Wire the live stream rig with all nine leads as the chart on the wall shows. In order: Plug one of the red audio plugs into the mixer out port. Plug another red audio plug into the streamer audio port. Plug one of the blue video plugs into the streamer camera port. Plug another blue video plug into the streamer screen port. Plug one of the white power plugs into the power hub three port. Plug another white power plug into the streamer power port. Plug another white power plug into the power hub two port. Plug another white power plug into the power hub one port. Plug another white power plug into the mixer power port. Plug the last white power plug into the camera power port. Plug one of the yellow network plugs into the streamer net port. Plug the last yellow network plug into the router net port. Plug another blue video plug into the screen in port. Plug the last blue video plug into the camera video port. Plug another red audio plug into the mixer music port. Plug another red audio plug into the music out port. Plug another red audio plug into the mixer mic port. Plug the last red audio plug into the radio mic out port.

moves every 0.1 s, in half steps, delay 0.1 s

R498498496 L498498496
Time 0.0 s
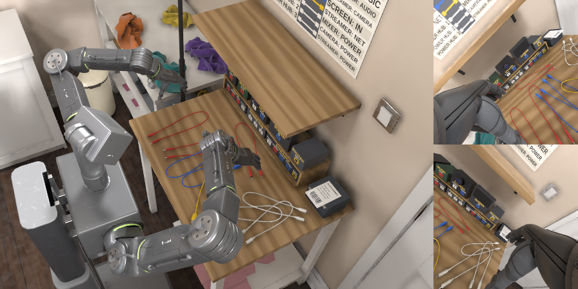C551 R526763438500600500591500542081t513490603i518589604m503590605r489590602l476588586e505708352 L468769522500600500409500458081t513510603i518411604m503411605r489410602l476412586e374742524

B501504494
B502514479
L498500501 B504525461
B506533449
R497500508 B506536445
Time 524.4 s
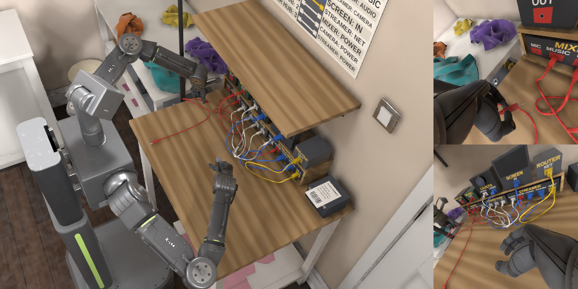C551 R508815478439547564579541545018t512524605i520555605m505554606r492534556l482533550e496801367 L497835580520594472525468409001t515472590i517454591m506462553r492464547l482465543e423760573

L528480545525460478500i500510494
L528480545525462476500
L529488542524466479500
L533496540521470482500
L537512536514478487500
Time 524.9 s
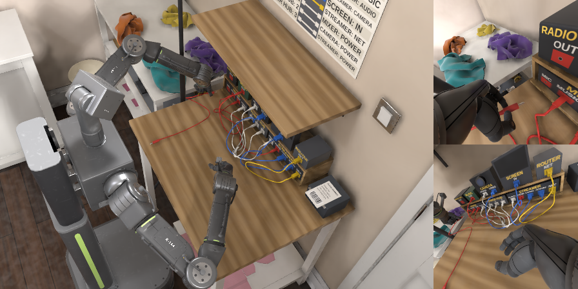C551 R508815478439547564579541545018t512524605i520555605m505554606r492534556l482533550e496801367 L503832590537593494544477413001t515472590i516454591m506462553r492464547l482465543e427760570

L541526534
L543538529505494496500
L542542526
L533536521
L523526514
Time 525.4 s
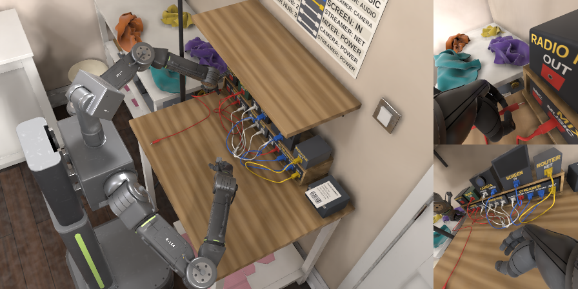C551 R508815478439547564579541545018t512524605i520555605m505554606r492534556l482533550e496801367 L512838596541591502550479416001t515472590i516454591m506462553r492464547l482465543e436768566

L512516508
L506506504t501492496i501508495
Lt501495498i501504497r500499499
Lt501497499i501503498
hold
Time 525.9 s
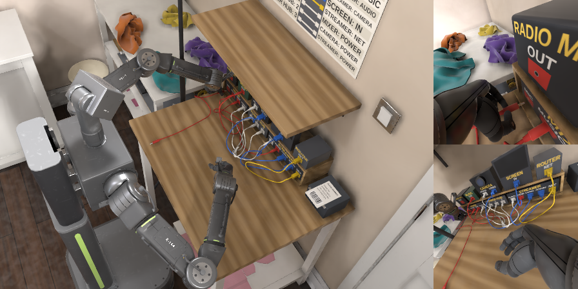C551 R508815478439547564579541545018t512524605i520555605m505554606r492534556l482533550e496801367 L515841598541591502550480416002t515472590i516454591m506462553r492464547l482465543e438770565

Li501504498
Lt500496498
hold
hold
hold
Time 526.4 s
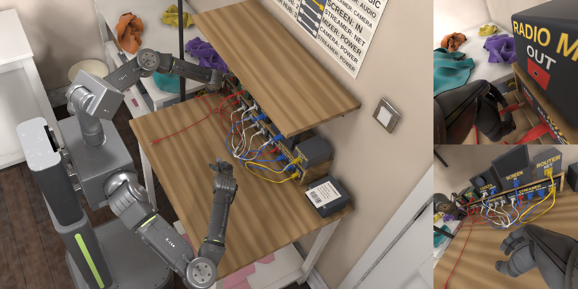C551 R508815478439547564579541545018t512524605i520555605m505554606r492534556l482533550e496801367 L515841598541591502550480416002t515472590i516453591m506462553r492464547l482465543e438770565

hold
hold
L496498502
hold
hold
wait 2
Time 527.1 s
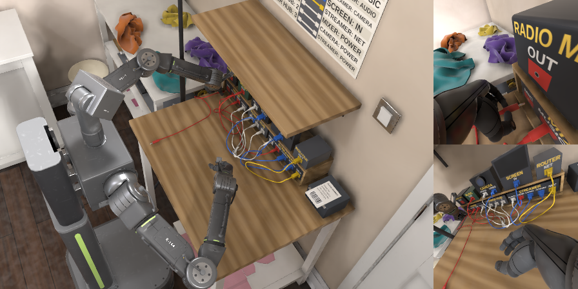C551 R508815478439547564579541545018t512524605i520555605m505554606r492534556l482533550e496801367 L514841598541591502550480416002t515472590i516453591m506462553r492464547l482465543e438770565

L499500498504496494500t501495498i501505498
L502500499506492489500
L503500501508490483500t501494498i501506497e493506505
L503498503508490483500
L503498501506492489500i500506497
L503498503
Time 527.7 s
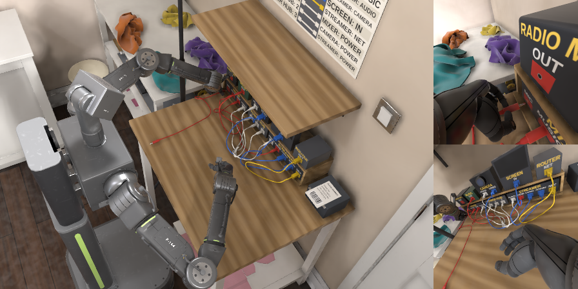C551 R508815478439547564579541545018t512524605i520555605m505554606r492534556l482533550e496801367 L515841599548587508553479418002t515472590i517454591m506462553r492464547l482465543e437771566

L505498502
L506498504
L506498504
L503498503
hold
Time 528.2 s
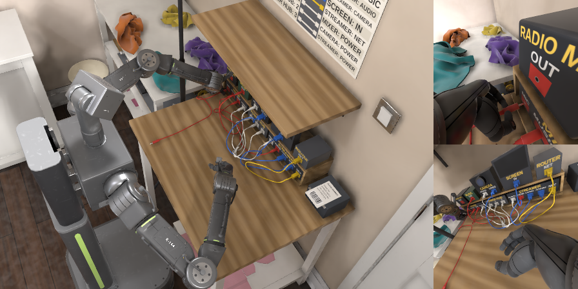C551 R508815478439547564579541545018t512524605i520555605m505554606r492534556l482533550e496801367 L517841599549586510554479418002t515472590i516454591m506462553r492464547l482465543e438772565

hold
hold
L499500503t501492496i502507496r500500501
Lt501488494i502511494
L503500503i502511493
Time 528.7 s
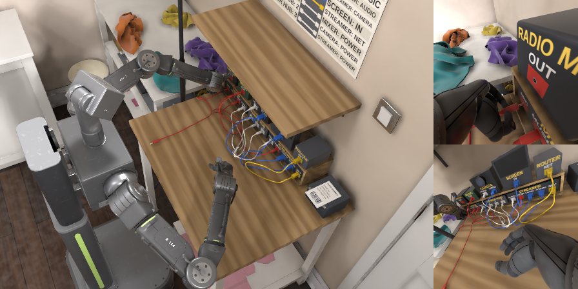C551 R508815478439547564579541545018t512524605i520555605m505554606r492534556l482533550e496801367 L517841600549586510554479418001t515472590i517454591m506462553r492464547l482465543e438772565

L508498503t502485492i502514490
L511498504t503483491i503516489
L511498506t504481488i504518487r500500499
L513498505t505479487i505519485
L511498506t505476484i506521482
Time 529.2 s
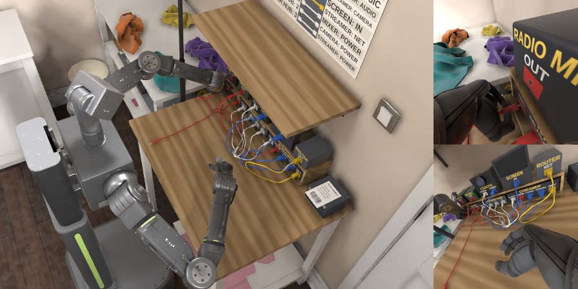C551 R508815478439547564579541545018t512524605i520555605m505554606r492534556l482533550e496801367 L519841600549587510554479418001t514471590i516454591m506462553r492464547l482465543e440773564

L512498508t505476483i506522481
L512498508
L512500508
hold
hold
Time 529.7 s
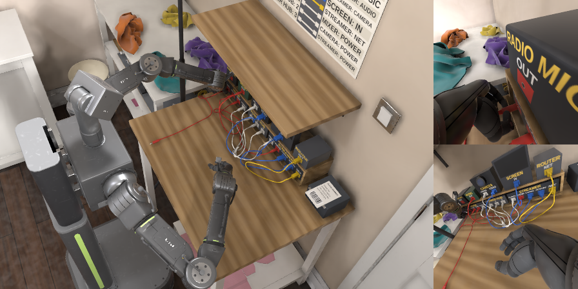C551 R508815478439547564579541545018t512524605i520555605m505554606r492534556l482533550e496801367 L520841601549587510554479418000t513471590i516454592m506462553r492464547l482465543e441775562

hold
hold
L501500502t506478485i505521482
L497500499t505482490i504518487
L497500497t505487493i503514490
L494500496t504489495i502512493
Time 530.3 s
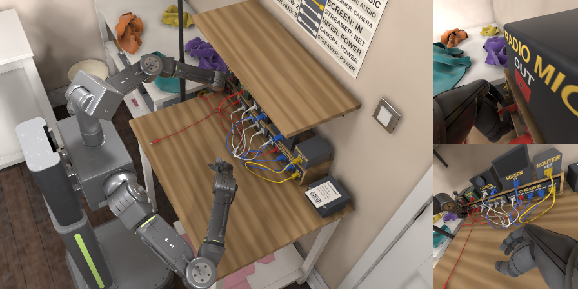C551 R508815478439547564579541545018t512524605i520555605m505554606r492534556l482533550e496801367 L520841601549586510554479418000t514471590i516454592m506462553r492464547l482465543e441774563

Lt504491496i502510494
L494498496t503492497i501509495
Lt502493497i501508495
Lt502493497i502507496
Lt501494498i501506497
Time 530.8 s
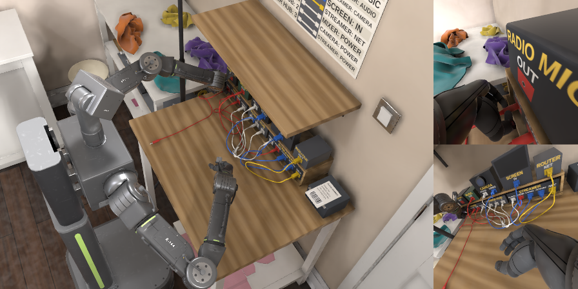C551 R508815478439547564579541545018t512524605i520555605m505554606r492534556l482533550e496801367 L520841601549586510554479418001t516472590i516454592m506462553r492464547l482465543e440774563

hold
Lt501496498i500505497
Lr500500501
Lt501496498i501504498
Lt500499500i500501500r499500500
Lt499500500i500499500r500500499
Lt500501500
Lt500502500i500498500
Lt500503500i499498500
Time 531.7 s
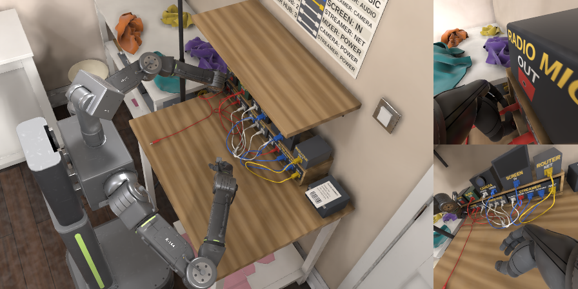C551 R508815478439547564579541545018t512524605i520555605m505554606r492534556l482533550e496801367 L519841600549586510554479418004t516474591i516452592m506462553r492464547l482465543e440773563

Lt500506500i499493499m500500501r500500501l500501501
Lt499504500m500501505r500503503l500500502
Lt499501500m500502506r500502505l500501503
Lm500501506r500501503l501501505
Lm499500505r500500502
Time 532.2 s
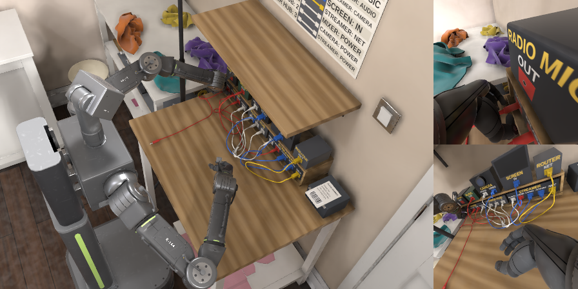C551 R508815478439547564579541545018t512524605i520555605m505554606r492534556l482533550e496801367 L519841600549586510554479418010t515477591i515445591m506464559r492466551l482466546e440773563

L493492499r500500502l500501503
L488486497l500501502
L474470491m500500501r500500502l500500501
L461454484l500500501
L441440475r500500502
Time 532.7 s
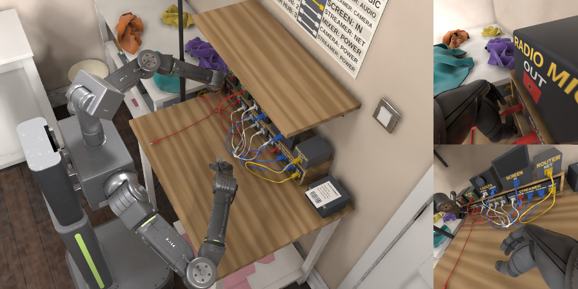C551 R508815478439547564579541545018t512524605i520555605m505554606r492534556l482533550e496801367 L517837599549586510554479418011t515477591i515445591m505464562r492466554l482467550e437770566

L424430465
L414428459500500500500
L413432455
L425446458e433452522
L443460468
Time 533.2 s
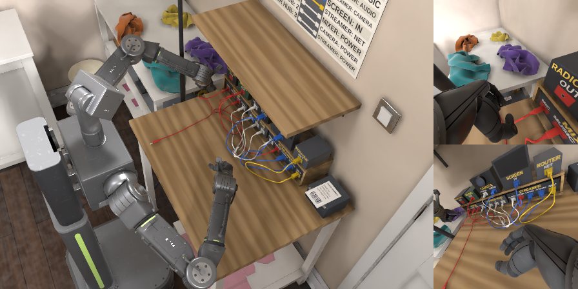C551 R508815478439547564579541545018t512524605i520555605m505554606r492534556l482533550e496801367 L502824592550586511554479418010t515477591i515445591m505464562r492466555l482467550e421759573

L465476480
hold
L491494495
hold
hold
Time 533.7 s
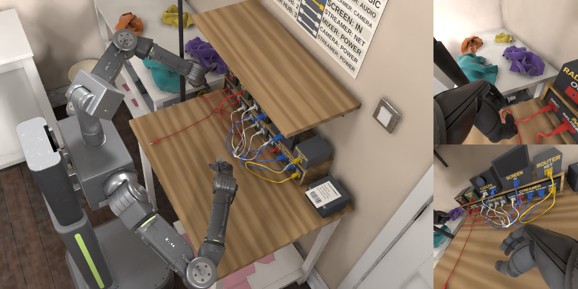C551 R508815478439547564579541545018t512524605i520555605m505554606r492534556l482533550e496801367 L498821590549586510554479418010t515477591i515445591m505464562r492466555l482467550e418756574

hold
L493500494500508500500t499501500i499499501
L488502488500518500500
L479502476502536499500i500499500
L469504468504554500500
L462504458504568500500
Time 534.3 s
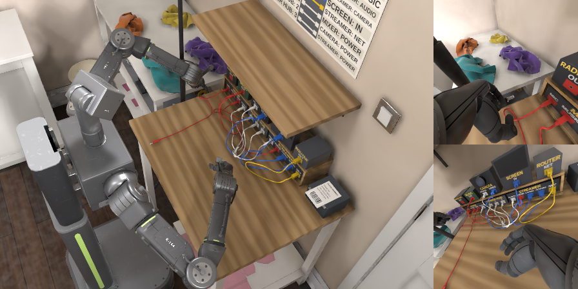C551 R508815478439547564579541545018t512524605i520555605m505554606r492534556l482533550e496801367 L495822587550586504541480411012t514478591i514444591m505464562r492466555l482467550e412756576

L457506451504578500500
L455508446504582500500e400540530
L453508446504584498500e396552528
L453508446506584498500
L454506448506584498500
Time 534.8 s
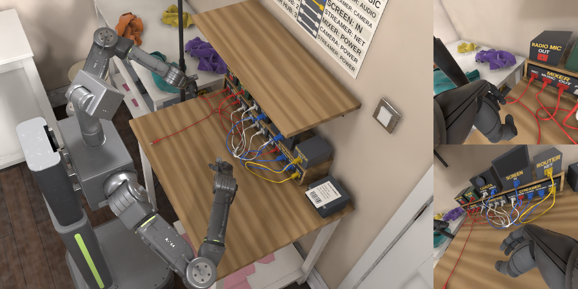C551 R508815478439547564579541545018t512524605i520555605m505554606r492534556l482533550e496801367 L487824576546587480489483402012t514478591i515443591m505464562r492466555l482467550e394762582

L455506446505584496500e409546507
L455506446505584496500
L455506446504584494500
L455506447502584495500
L456506445502584495500
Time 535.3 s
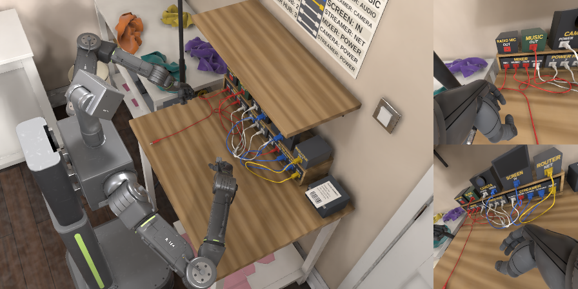C551 R508815478439547564579541545018t512524605i520555605m505554606r492534556l482533550e496801367 L478825565530587461438487423012t514478591i515443591m505464562r492466555l482467550e377770582

L456506445502586495500
L456506445501586493500
L456506445501586493500
L457506447499584494500
L458506444499584494500
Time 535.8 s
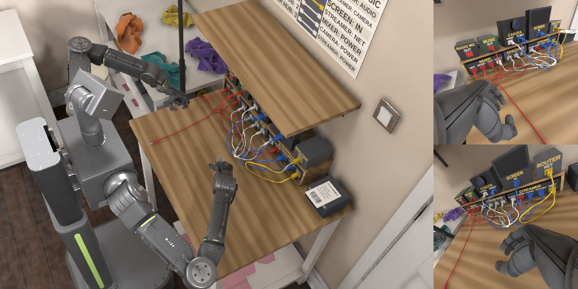C551 R508815478439547564579541545018t512524605i520555605m505554606r492534556l482533550e496801367 L469827554507587452405491469012t514478591i515443591m505464562r492466555l482467550e370773581

L458506444498584494500
L457506442497584493500
L457506440495586493500
L457506440496586495500
L457506440494586496500
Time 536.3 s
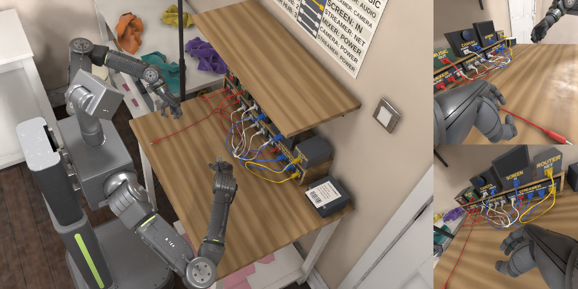C551 R508815478439547564579541545018t512524605i520555605m505554606r492534556l482533550e496801367 L460829543484587454403495524012t514478591i515443591m505464562r492466555l482467550e373774582

L457506440494586496500
L457506440494584496500
L456508443494582496500e563498505
L460518448495574498500
L466528456496562500500
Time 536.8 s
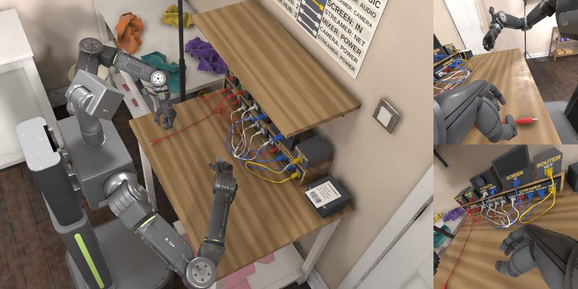C551 R508815478439547564579541545018t512524605i520555605m505554606r492534556l482533550e496801367 L451831532464587467430499572012t514478591i515443591m505464562r492466555l482467550e383775583

L476544469496544500500
L485554480498526501500
L492552491498514501500
L496542495500506500500
L497526497
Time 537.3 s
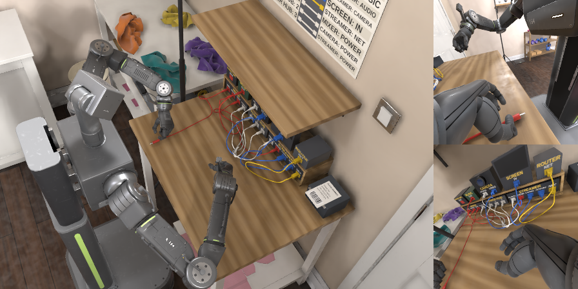C551 R508815478439547564579541545018t512524605i520555605m505554606r492534556l482533550e496801367 L448840529457586473446500584012t514478591i515443591m505464562r492466555l482467550e390778583

hold
hold
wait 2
L498506501
L497512499499498498500
L497520499
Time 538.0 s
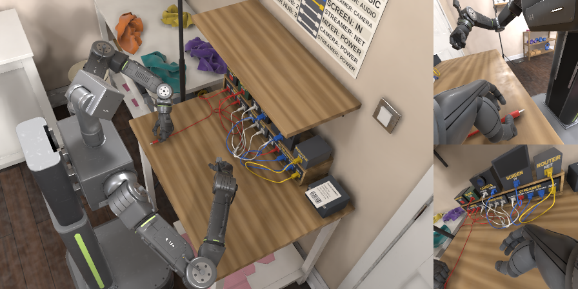C551 R508815478439547564579541545018t512524605i520555605m505554606r492534556l482533550e496801367 L448842529457586473446500584012t514478591i515443591m505464562r492466555l482467550e390779583

L497526499499496498500
L497528499
L497526499
L499520498
L499516498e511500500
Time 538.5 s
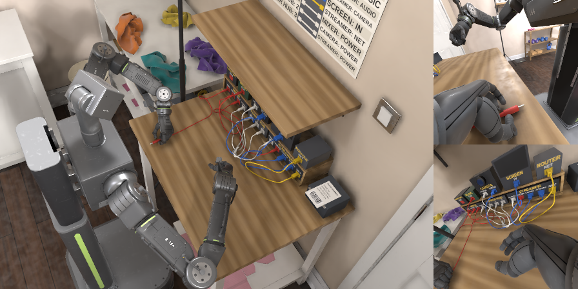C551 R508815478439547564579541545018t512524605i520555605m505554606r492534556l482533550e496801367 L447847528459587472445501583012t514478591i515443591m505464562r492466555l482467550e391781583

hold
hold
hold
L497504499
hold
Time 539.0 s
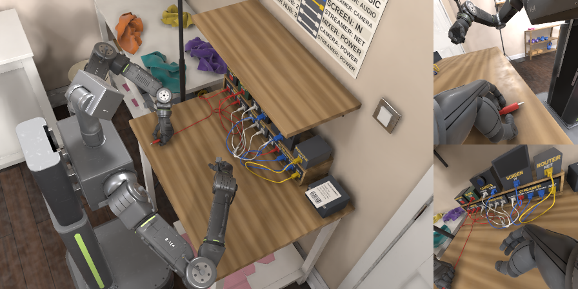C551 R508815478439547564579541545018t512524605i520555605m505554606r492534556l482533550e496801367 L448848528459587472445500583012t515478590i514444591m505464562r492466555l482467550e392780583

Li499499501
Lt499497501i500502501
Lt499495500i500504500
L497502499
Li500505500
hold
Li500504501
Lt499498500i500504500
